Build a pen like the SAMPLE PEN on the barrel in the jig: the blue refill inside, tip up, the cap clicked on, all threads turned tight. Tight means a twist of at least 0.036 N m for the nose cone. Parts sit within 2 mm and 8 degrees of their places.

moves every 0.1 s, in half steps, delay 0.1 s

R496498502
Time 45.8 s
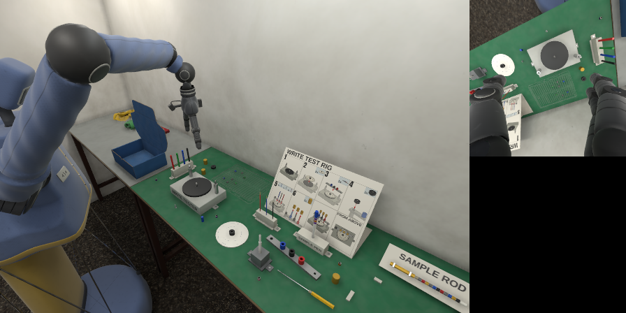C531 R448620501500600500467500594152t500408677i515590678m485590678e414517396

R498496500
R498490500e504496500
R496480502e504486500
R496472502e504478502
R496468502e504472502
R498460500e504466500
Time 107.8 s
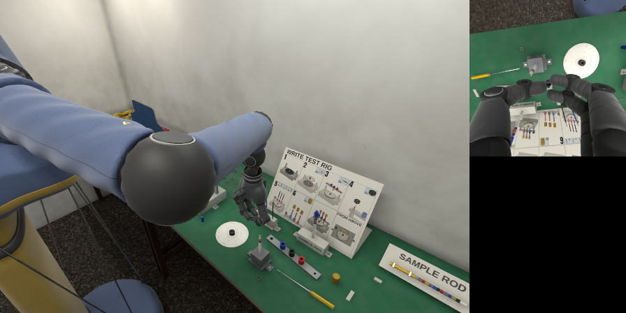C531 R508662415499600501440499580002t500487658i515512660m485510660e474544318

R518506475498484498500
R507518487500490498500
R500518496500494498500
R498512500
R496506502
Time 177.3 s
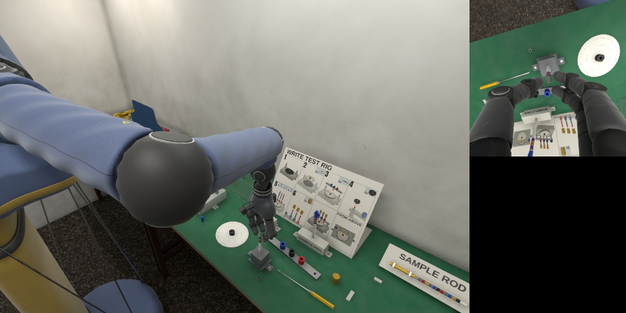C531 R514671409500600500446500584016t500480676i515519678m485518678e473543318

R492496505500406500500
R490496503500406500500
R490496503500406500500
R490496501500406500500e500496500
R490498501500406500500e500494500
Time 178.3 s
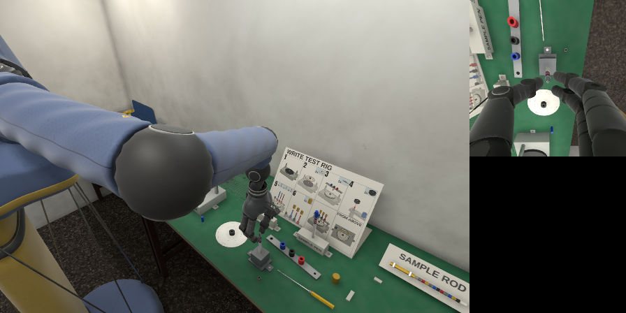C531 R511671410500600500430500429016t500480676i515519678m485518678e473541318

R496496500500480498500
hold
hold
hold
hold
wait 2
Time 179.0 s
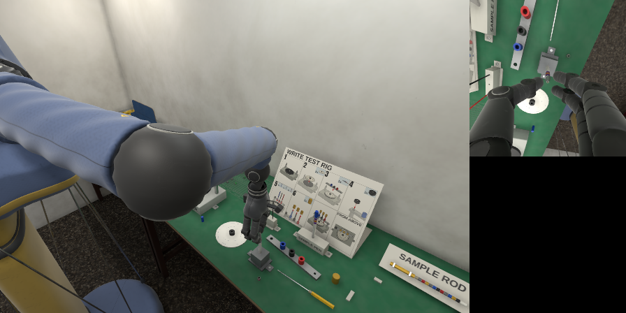C531 R510671409500600500446500416016t500480676i515519678m485518678e473541318

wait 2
Rt500505500i500496500m500495500
hold
Ri500495500m500495500
Rt500505500i500495500m500495500
Rt500505500i500495500m500495500
Ri500495500m500495500
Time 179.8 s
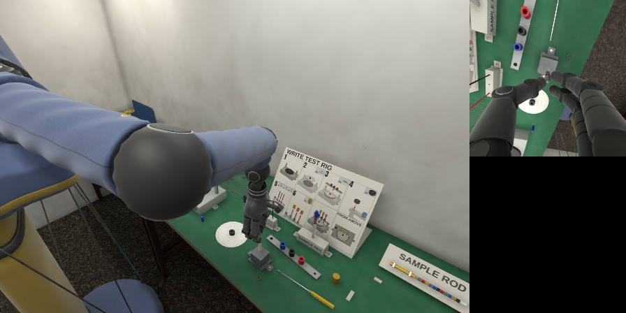C531 R510671409500600500446500416003t500487677i515513678m485512678e473541318

Rt500501500i500499500m500499500
Rt500503498i500497498m500498498
Rt500507497i500494497m500496498
Rt500509495i500492496m500494497
Rt500508496i500493497
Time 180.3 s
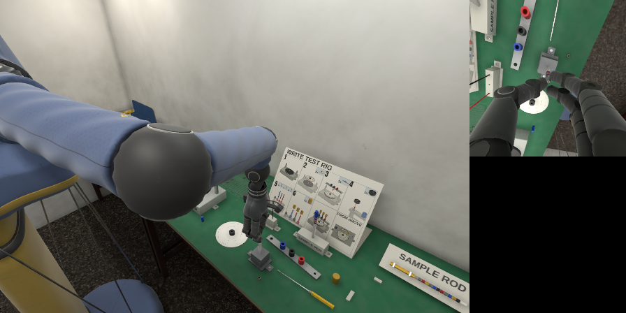C531 R510671409500600500446500416000t500490676i515512678m485506676e473541318

Rt500507497i500492497
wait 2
Rt500508497i500490497m500497499
Rt500515493i500485494m500492496
Rt500516492i500484493m500491496
Rt500516492i500483493m500491496
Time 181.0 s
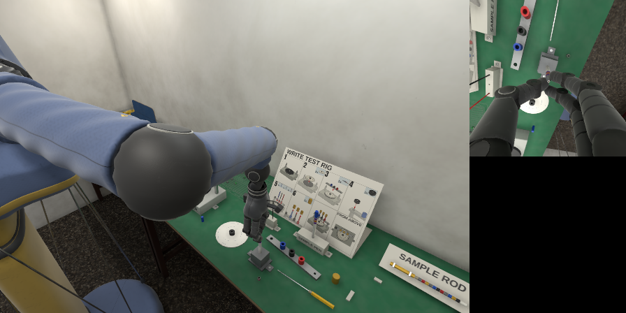C531 R510671409500600500446500416000t500492675i515512678m485503675e473541318

Rt500516492
Ri500484494
Rt500511495i500488496m500496499
Rt500508496i500490496m500498499
R500498502500502500500t500511495i500488495m500495498
R502498502500510500500t500513493i500486494m500494497
R506498502502522500500t500515492i500485493m500492496
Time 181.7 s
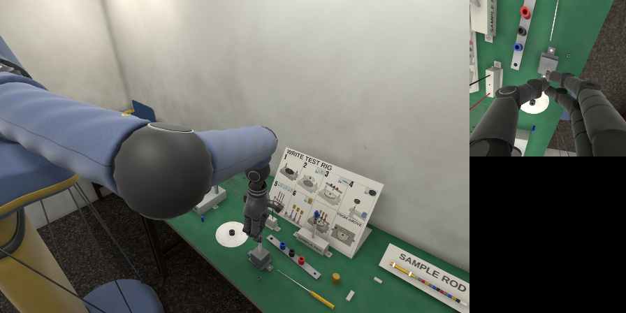C531 R511671410500600500443500418000t500492675i515512678m485503675e474541318

R506498502502544500500t500516492i500484493m500491496
R504498500500566500500
R504500500500582500500m500492496
R506500498500592498500e500506500
R506498496498594498500
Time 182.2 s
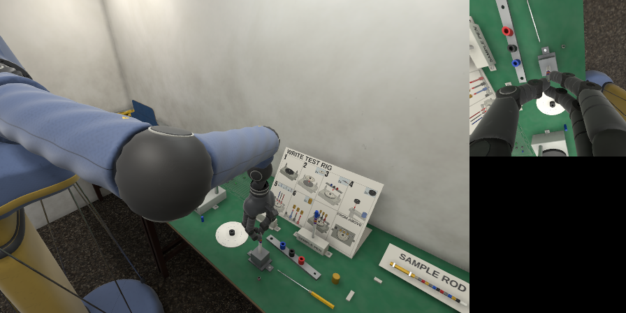C531 R512671410500600500406500467000t500493674i515512678m485503675e474542318

R504498494500596500500
R503498492500596500500e498504496
R503498490500596498500i500482492m500491496e500500500
R499498490498596498500
R497498490498596500500i500483493
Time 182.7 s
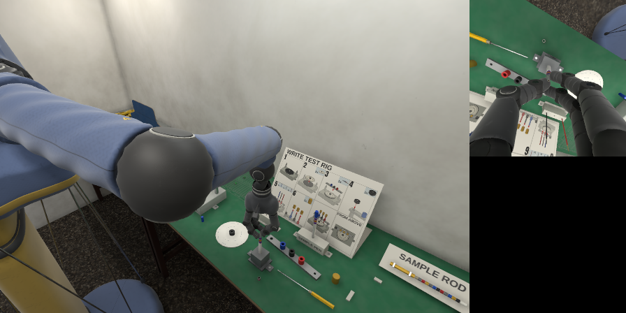C531 R514671410500600500416500554000t500494675i515512678m485503675e473543318

R495500488500584500500
R493498488500566498500
R493498490498544500500
hold
hold
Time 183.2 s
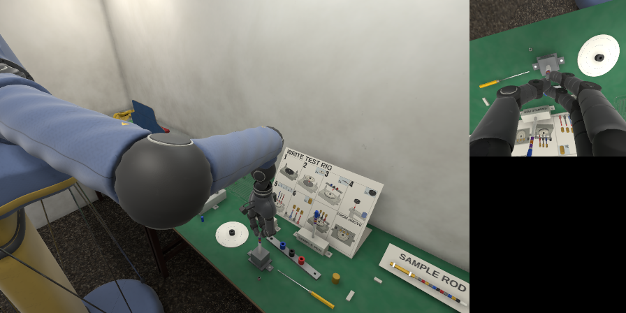C531 R515671409500600500454500589000t500495674i515511678m485504675e473544317

R491500493500502500500
R489500491500510500500
R489500487498524500500
R489500487498544500500e498498496
R487500489498564500500e498498496
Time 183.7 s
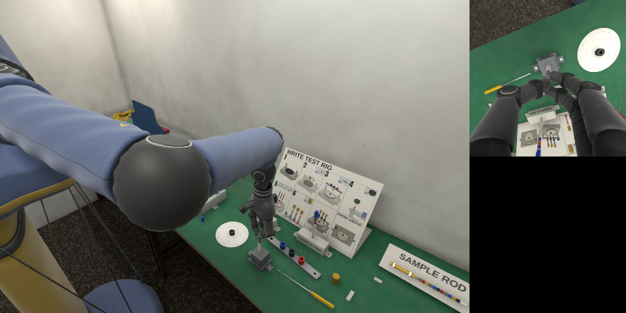C531 R515671408500600500472500596000t500495674i515512678m485504675e472544317

R485502489498580500500e498502496
R483502489498592500500
R481500491500594502500
R482502495500594502500
R480502497498596500500
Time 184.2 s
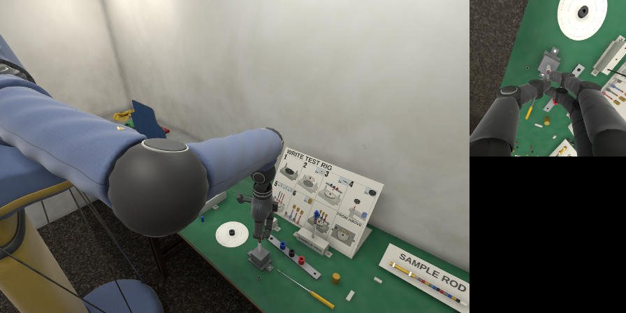C531 R514671407500600501552499585000t500496674i515512678m485504676e471545315

R480502499498596500500e500502500
R480500503500594502500
R480500507500594502500
R483502509500584500500
R485502511500566500500
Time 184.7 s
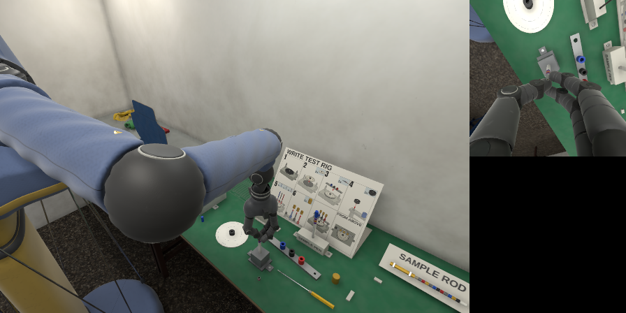C531 R512671405500600500599500514000t500497673i515511678m485505676e470546314

R487500513500542500500
R489500513
R491500513500502502500
hold
hold
